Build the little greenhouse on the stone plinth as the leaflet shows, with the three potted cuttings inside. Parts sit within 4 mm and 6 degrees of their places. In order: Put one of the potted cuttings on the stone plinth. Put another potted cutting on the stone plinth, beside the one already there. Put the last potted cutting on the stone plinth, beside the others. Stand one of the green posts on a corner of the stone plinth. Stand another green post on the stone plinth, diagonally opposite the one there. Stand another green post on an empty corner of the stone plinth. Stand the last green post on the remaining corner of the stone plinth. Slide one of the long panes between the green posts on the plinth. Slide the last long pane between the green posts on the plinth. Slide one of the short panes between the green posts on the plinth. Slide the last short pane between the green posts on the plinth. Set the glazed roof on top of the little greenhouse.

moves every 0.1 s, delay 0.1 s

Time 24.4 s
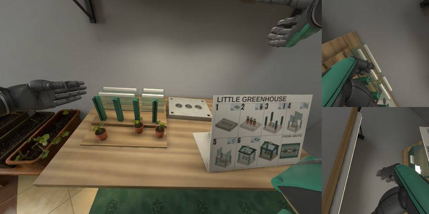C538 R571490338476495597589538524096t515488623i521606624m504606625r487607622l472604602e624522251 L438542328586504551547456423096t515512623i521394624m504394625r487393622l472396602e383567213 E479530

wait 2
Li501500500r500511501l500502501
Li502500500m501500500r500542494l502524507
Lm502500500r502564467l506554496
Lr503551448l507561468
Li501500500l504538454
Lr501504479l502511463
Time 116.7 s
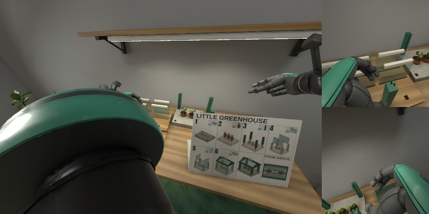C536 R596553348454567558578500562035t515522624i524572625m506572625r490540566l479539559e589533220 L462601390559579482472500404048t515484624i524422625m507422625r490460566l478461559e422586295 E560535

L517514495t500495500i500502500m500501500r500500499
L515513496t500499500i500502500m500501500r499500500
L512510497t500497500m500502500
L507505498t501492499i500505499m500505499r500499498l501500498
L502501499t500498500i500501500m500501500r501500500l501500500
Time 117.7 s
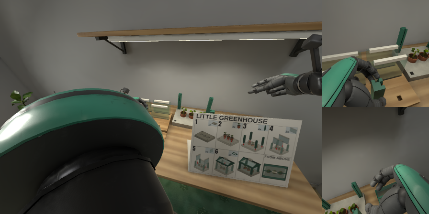C536 R596553348454567558578500562035t515522624i524572625m506572625r490540566l479539559e589533220 L470607388559579483472500404036t515479624i524427625m507427625r490460566l479461559e424589292 E560535

Lt500490500i500512500m500512500
Lt500499500i500501500m500501500
Lt500494498i499501499m500501499r500500498l500500499
Lt501488496i499503498m499502497r500500497l501500497
Lt501487496i499505498m499505497
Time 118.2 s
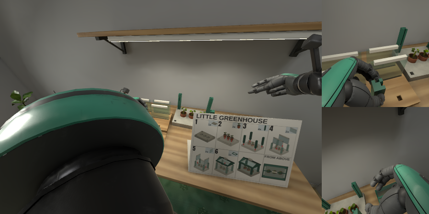C536 R596553348454567558578500562035t515522624i524572625m506572625r490540566l479539559e589533220 L470607388559579483472500404021t515471624i523435625m507435625r490460565l479461559e424589292 E560535

L500498500t501488497i499508498m499507498r500500497l501499497
L500491499m500507498r500500497l501500497
L500483499
L502477500i500506498r500500497l500500498
L507475500
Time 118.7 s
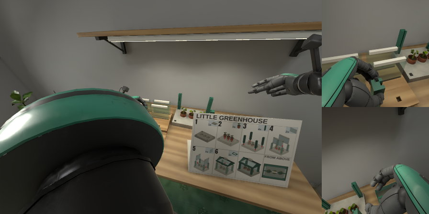C536 R596553348454567558578500562035t515522624i524572625m506572625r490540566l479539559e589533220 L470603388559579483472500404019t515470624i523436625m506436625r490460561l479461555e423588293 E560535

L522478498r500499497l500500498
L537485496500501500500
L548491494500502500500r500499498l500499498
L551494493500502500500
L551495493500502500500
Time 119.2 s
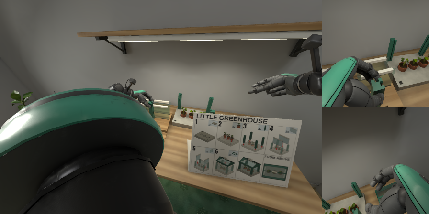C536 R596553348454567558578500562035t515522624i524572625m506572625r490540566l479539559e589533220 L487595386559579481470500405019t515471624i524436625m506436625r490459557l478460552e425587298 E560535

L551496494500502500500r500499499l500499499
L551498498500502500500e507497521
L549500505e509494527
L543505516500501500500r499498499l500499500
L535509524
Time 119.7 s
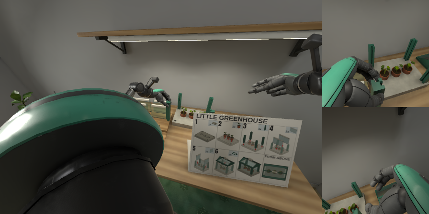C536 R596553348454567558578500562035t515522624i524572625m506572625r490540566l479539559e589533220 L513594385558579479467499406019t515470624i524436625m506436625r490458556l478459551e430585311 E560535

L522513520
L511515511
L503511504
L500504501
hold
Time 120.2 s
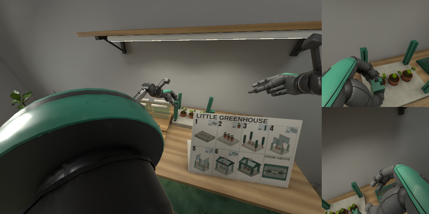C536 R596553348454567558578500562035t515522624i524572625m506572625r490540566l479539559e589533220 L522600392558579479467499406019t515470624i524436625m506436625r489457556l478458551e434585316 E560535

hold
hold
L499500501500499501500
hold
L500500500
L500502500t502487496
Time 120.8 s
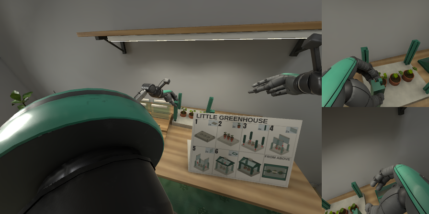C536 R596553348454567558578500562035t515522624i524572625m506572625r490540566l479539559e589533220 L522600392557579479468499405019t515470624i524436625m506436625r489457556l478458551e434584316 E560535

L500504500
L500505500
L500505500
L500505500
L500505500
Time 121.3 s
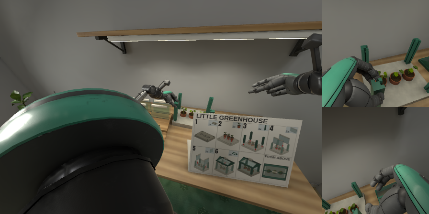C536 R596553348454567558578500562035t515522624i524572625m506572625r490540566l479539559e589533220 L522603392557579479468499405019t515470624i524436625m506436625r489457556l478458551e434585315 E560535

L500505500
L500505500
L500505500
L500505500
L500505499
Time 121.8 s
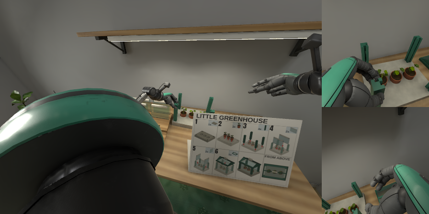C536 R596553348454567558578500562035t515522624i524572625m506572625r490540566l479539559e589533220 L522606393557579479468499405019t515470624i524436625m506436625r489457556l478458551e434586315 E560535

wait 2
L499500500
hold
Lt501491498i499505499m500504499
Lt500497500i500502500m500501500
L500499500t500501500i500499500m500499500
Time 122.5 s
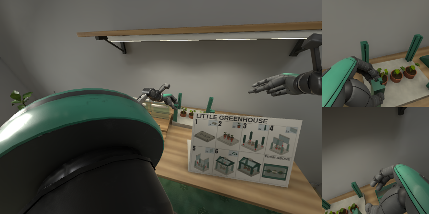C536 R596553348454567558578500562035t515522624i524572625m506572625r490540566l479539559e589533220 L522607393557579480468499405020t516471624i524436625m507435625r489457556l478458551e434586314 E560535

L499498500t500501500i500499500m500499500
L498496501t500501500i500498500m500498500
L494488502t500502500i500497500m500498500
L488480504t500506500i500494500m500494500r500501501l500501501
L477478507500500501500t500509500i500491500m500491500r500501502l501502504
